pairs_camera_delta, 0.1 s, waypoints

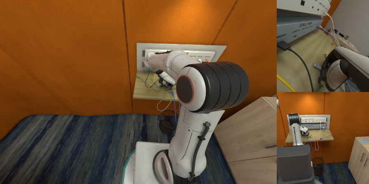R 230 -39 765, 4 64 77, 99 5 -9, 0, tips 25 56 153, 26 77 155, 9 62 97, -14 58 86, -31 57 78. Base. Camera 1418, 0 -67 -74

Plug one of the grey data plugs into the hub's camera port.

position x=+1 y=-8 z=-8 rotation rx=-0.1 ry=+0.0 rz=+0.0 thumb thumb_x=+0 thumb_y=+2 thumb_z=+0 index index_x=+0 index_y=-2 index_z=+0 middle middle_x=+0 middle_y=+0 middle_z=+0 ring ring_x=+0 ring_y=+0 ring_z=+0 little little_x=+1 little_y=+0 little_z=-1 | base forward=+1 left=+0 turn_left=+0.0
